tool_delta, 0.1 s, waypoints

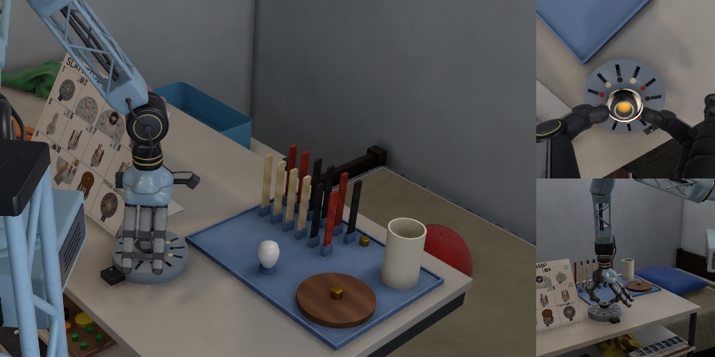R -196 989 1425, 0 100 0, 0 0 -100, 48, tips 0 -37 158, 30 124 157, 0 34 160, -30 121 160. Base. Camera 1053, 3 51 86, 100 -5 0

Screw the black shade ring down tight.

R500500500500500439499t500499500i500500500m500500500r500503497 B501500500
